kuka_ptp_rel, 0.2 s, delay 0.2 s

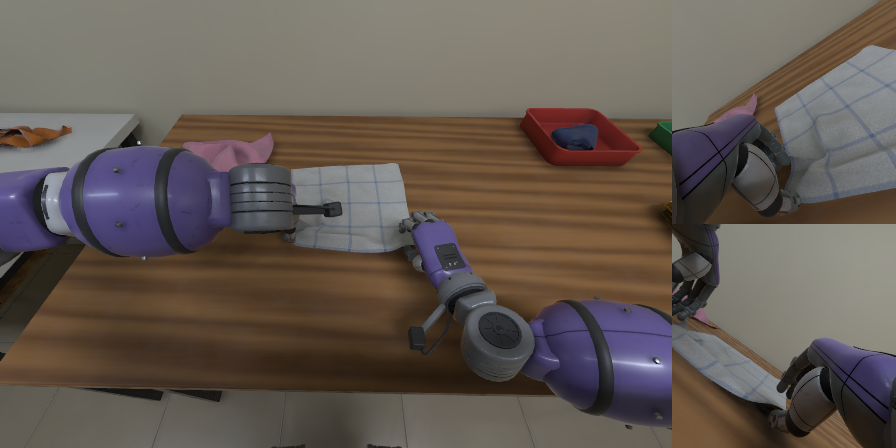R joints 73 62 -91 134 -42 -66 101, 469 -136 29, 66 12 -74, 73 14 67, 23, tips 15 28 124, 21 66 125, 4 66 125, -13 66 121. L joints 106 39 -92 123 34 -90 96, 498 88 33, 3 1 -100, -98 -18 -3, 34, tips 15 -22 124, 21 -72 125, 4 -71 125, -13 -72 122. Torso joints 343. Base. Head 0 52. Camera 185 0 435, 62 0 -78, 0 -100 0

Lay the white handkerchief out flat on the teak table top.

R: PTP_REL {A1 5.48, A2 4.50, A3 1.18, A4 1.06, A5 12.03, A6 7.71, A7 -5.02}
R: GRIP(27.4)
R: SET_index({index_x 0.0, index_y 0.4, index_z 1.0})
R: SET_middle({middle_x 0.0, middle_y 1.9, middle_z 0.0})
L: PTP_REL {A1 1.48, A2 3.82, A3 0.40, A4 1.09, A5 1.58, A6 5.12, A7 -6.12}
L: GRIP(32.5)
L: SET_thumb({thumb_x -0.2, thumb_y -2.3, thumb_z 0.1})
L: SET_ring({ring_x 0.0, ring_y 1.1, ring_z 0.0})
